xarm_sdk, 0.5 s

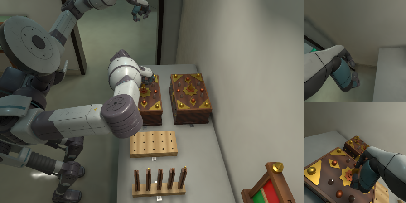R 622 158 187, 0 1 -100, 98 17 1, 10, tips 24 36 134, 27 77 135, 9 56 78. L 623 557 375, -1 0 -100, -77 -64 1, 10, tips 24 -37 133, 26 -79 135, 9 -54 93. Base. Camera 587 -807 1130, 6 66 -74, 100 -6 2
right.set_servo_cartesian([621.7, 158.0, 187.0, 179.7, -0.2, 100.0])
right.set_gripper_position(73)
right.move_thumb(23.9, 35.9, 133.8)
right.move_index(26.6, 77.1, 135.2)
right.move_middle(8.6, 55.9, 78.3)
left.set_servo_cartesian([622.7, 557.3, 375.2, 179.7, 0.2, -50.1])
left.set_gripper_position(69)
left.move_thumb(24.0, -36.6, 133.0)
left.move_index(26.4, -79.2, 135.0)
left.move_middle(8.8, -54.0, 93.0)
base.move(0.0, 0.0, 0.0)

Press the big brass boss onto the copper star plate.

right.set_servo_cartesian([622.2, 158.1, 180.9, 179.6, -0.3, 100.1])
right.set_gripper_position(0)
right.move_thumb(25.4, 49.6, 128.0)
right.move_index(28.9, 64.3, 128.8)
right.move_middle(8.7, 55.9, 78.3)
left.set_servo_cartesian([622.7, 556.9, 375.4, 179.7, 0.2, -50.1])
left.set_gripper_position(73)
left.move_thumb(24.1, -35.8, 133.2)
left.move_index(26.0, -79.2, 135.0)
left.move_middle(8.8, -54.0, 93.3)
base.move(0.1, 0.1, 0.0)
